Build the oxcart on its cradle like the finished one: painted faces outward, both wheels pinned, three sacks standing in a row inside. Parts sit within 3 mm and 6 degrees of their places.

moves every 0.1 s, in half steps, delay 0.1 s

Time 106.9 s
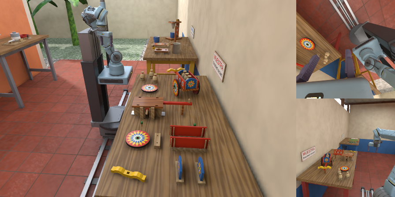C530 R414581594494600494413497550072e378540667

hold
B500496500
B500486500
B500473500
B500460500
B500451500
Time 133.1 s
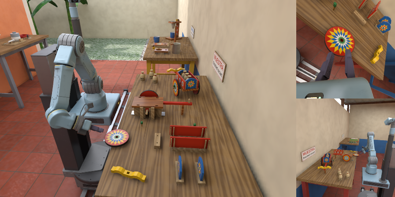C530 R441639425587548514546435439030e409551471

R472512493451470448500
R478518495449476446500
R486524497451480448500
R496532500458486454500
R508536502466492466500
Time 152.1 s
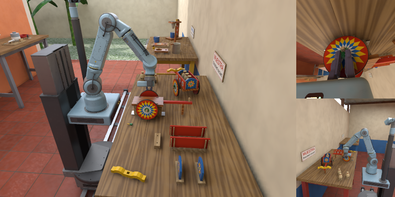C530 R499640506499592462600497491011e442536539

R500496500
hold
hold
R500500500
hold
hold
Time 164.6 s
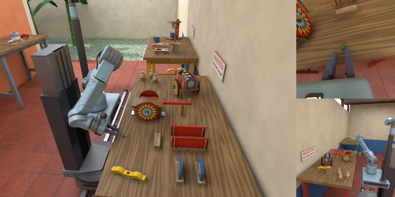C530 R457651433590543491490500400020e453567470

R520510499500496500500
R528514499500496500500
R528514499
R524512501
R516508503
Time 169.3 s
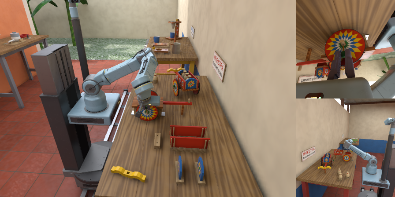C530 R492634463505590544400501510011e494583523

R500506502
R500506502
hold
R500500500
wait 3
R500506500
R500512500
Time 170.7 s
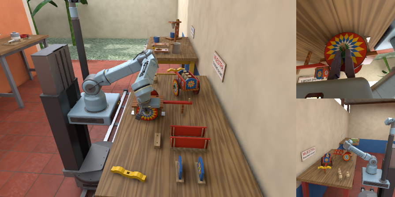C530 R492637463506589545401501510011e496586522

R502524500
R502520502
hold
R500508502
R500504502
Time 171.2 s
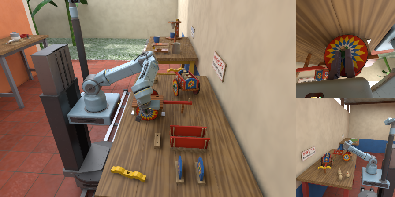C530 R492640463506589545401501510011e497588522

R500500502
R500496502
hold
hold
hold
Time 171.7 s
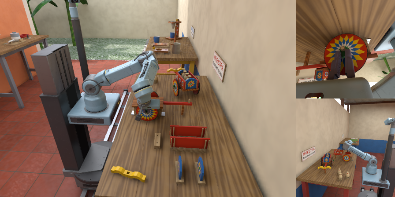C530 R492639463505590544401501510011e497587523

R500500500500500500500
hold
hold
hold
R500500500500500500511
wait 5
R500492496
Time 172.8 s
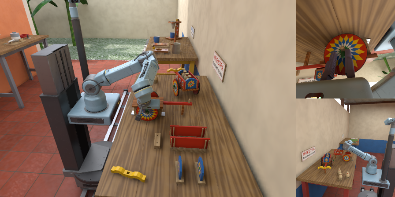C530 R491639463505590544401501510022e497587523

R498482492
R496478490
R498482490
R500488494
hold
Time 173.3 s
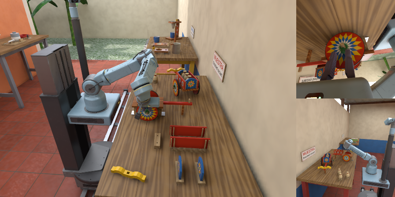C530 R491634461505590544401501510022e494584521

hold
hold
Re496492500
Re484472499
R500500500e476458495
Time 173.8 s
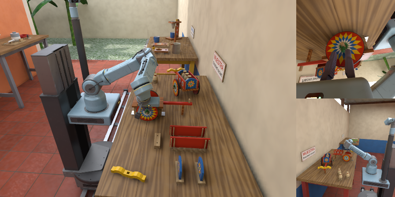C530 R491634461505590544401501510022e494583521

Re472454493
Re470454491
Re465454490
Re463454488
Re461456486
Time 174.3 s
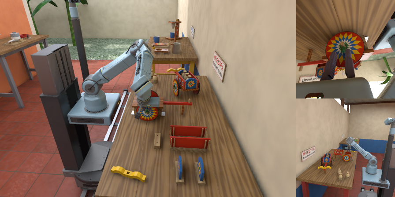C530 R491634461505590544401501510022e486571519

Re459458484
Re459460482
Re457460478
Re457462476
Re457466476
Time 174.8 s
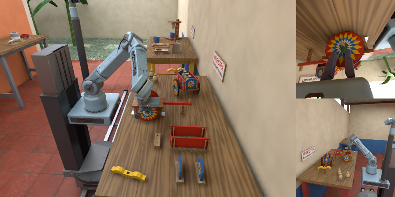C530 R491634461505590544401501510022e475559514

Re457470474
Re463478478
hold
hold
hold
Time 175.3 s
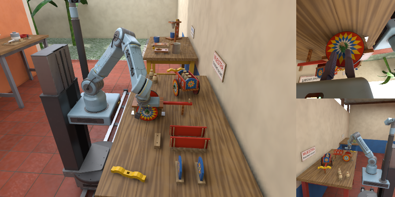C530 R491634461505590544401501510022e465553509

R508488496498494496500e504502506
R518476491496486492500e510506510
R539472480489472484500e522514509
R560474465483460477504e522516499
R578482456479448473500e515518483
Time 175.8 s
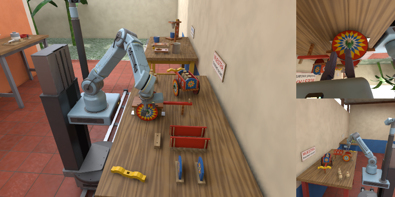C530 R497629457507592539401510494023e468554510

R586486452475438471500
R592492450473436471500
R592496450471436473500
R592500448469434477500
R590504448469434479500
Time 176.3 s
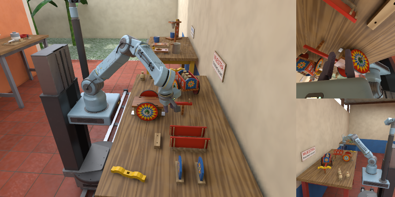C530 R521626444513597520426523436026e473561504

R590510448469434481500
R590516448467434486500
R582522454469442489500
R568526461474450491500
R545526474482466495500
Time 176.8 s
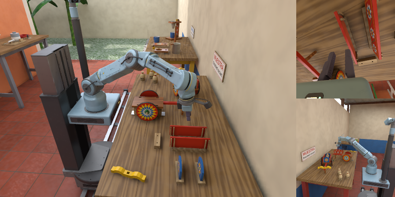C530 R544630430518598501478505403026e480576492

R521522487492484496500
R510514494496494498500
R504508498
hold
hold
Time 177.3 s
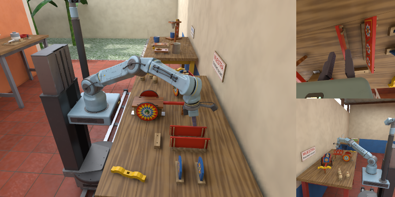C530 R549634427520598497490499401026e483583489

hold
R500500500500498500500
hold
hold
hold
R500512500
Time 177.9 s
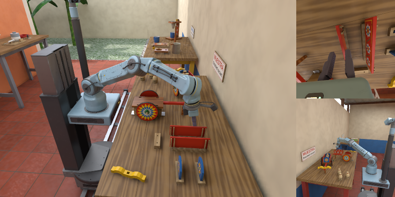C530 R549634427520598497491499400026e483583489

R500524502
R500532502
R500534500
R500530502
R500520504
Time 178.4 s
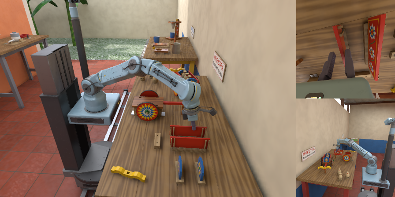C530 R549642428520598497491499400026e484584490

R498508504
hold
R500500500
R500500498500500498474
hold
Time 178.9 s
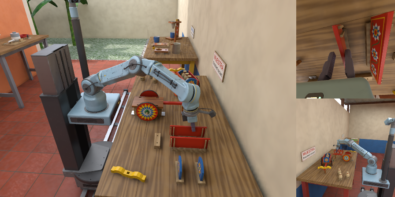C530 R549643428520598497491499400026e484584490

R500500500
hold
hold
hold
hold
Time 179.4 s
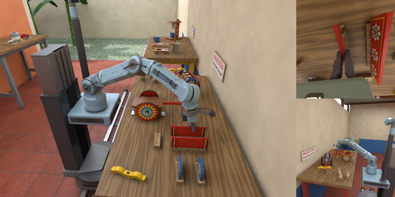C530 R549643428521598497491499400007e484584490

hold
R500484500
R498464500
R494444506
R487434519
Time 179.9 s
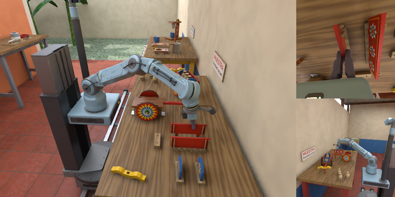C530 R549638428521598497491499400007e484583490

R470426543
R455422564
R446426577
R440436581
R436444587
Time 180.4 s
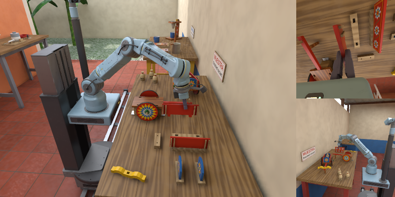C530 R538618444521598497491499400007e475563504

R434452589
R434460591
R432464593502502502500
R430474595
R431486597
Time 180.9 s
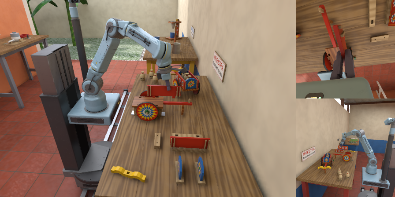C530 R520606469521598498490500400007e454542524

R432504595
R436524589
R449548570
R466562548500500500500
R483554525
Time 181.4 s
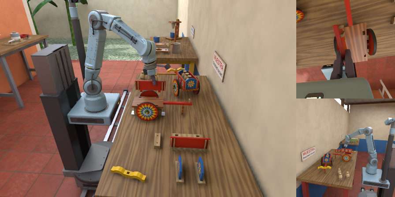C530 R504613492521598498490500400007e430532533

R493536512
R496520504
R500510500
hold
hold
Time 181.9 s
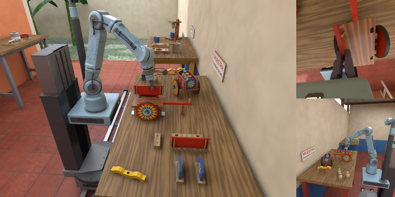C530 R503621494521598498490500401007e431532534

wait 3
R500502500
R500506500
R500510500
R500512500
R500512500
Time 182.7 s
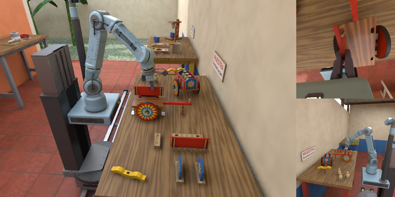C530 R503622494521598498490500401007e432532534

R500510500
R500510500500500500500
R500512500
R500510500
hold
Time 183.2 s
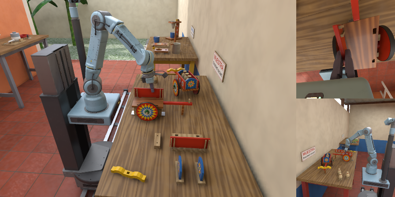C530 R503625494522598498490500400007e434533534

hold
R500500500500500498510
hold
R500500500500500500500
hold
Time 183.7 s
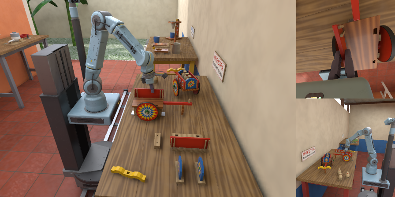C530 R503626494522598498490500400016e434533534

hold
hold
R496484498
R494466496
R500454496
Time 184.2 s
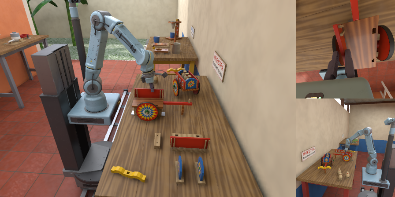C530 R502622494522598498490500400017e431532533

R514454493
R545464484
R575480474500500502509
R595496471
R591504472
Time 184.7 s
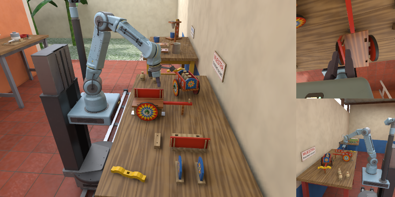C530 R514614489521598498490500400020e438534534

R571506479
R545504486
R520500493
hold
hold
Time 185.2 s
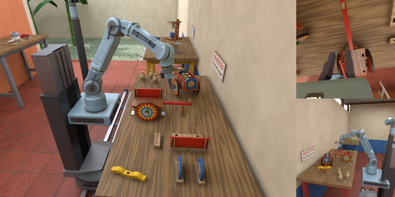C530 R528615485521598498490500400026e454541533

hold
B500497500
B500489500
B500478500
B500466500
B500456500
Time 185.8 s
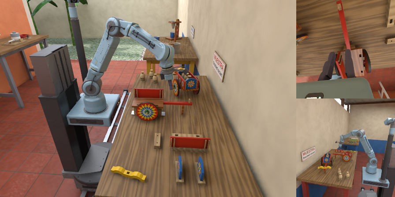C530 R527615481521598498490500400026e453541528

B500448500
B500442501
B500439501
B500438500
B500440500
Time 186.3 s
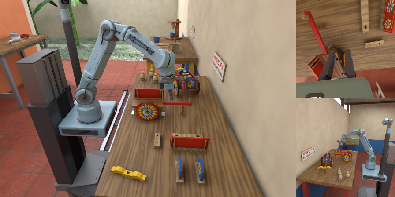C530 R525615452521598498490500400026e451541499

B500443501
B500450501
B500458500
B500467500
B500478500
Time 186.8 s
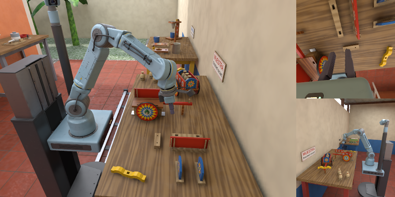C530 R522615420521598498490500400026e448541466

B500490500
hold
hold
R514502495 B500499500
R529504489
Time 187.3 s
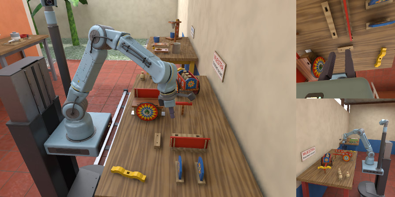C530 R522615417521598498491500400026e448541464

R551514484
R567522481
R579538476
R579550474
R565560479498500500500
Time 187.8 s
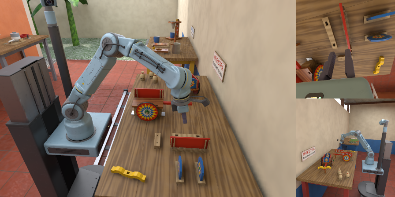C530 R539621410521598498490500400026e466554458

R547562484
R526548493500500500500
R510530498
R502514498
R500506498
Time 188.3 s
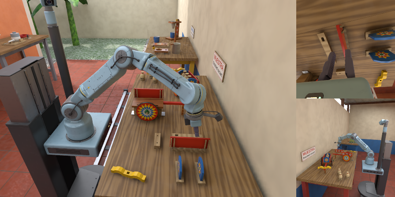C530 R547633407520598497490499400026e474562456

hold
hold
R500500500
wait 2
R500512502
R500524502
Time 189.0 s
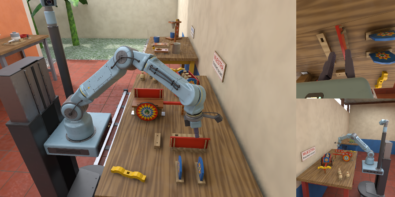C530 R548634407520598497490499400026e474562456

R500534502500498500500
R500536502
R500530502
R500518504
R500508504
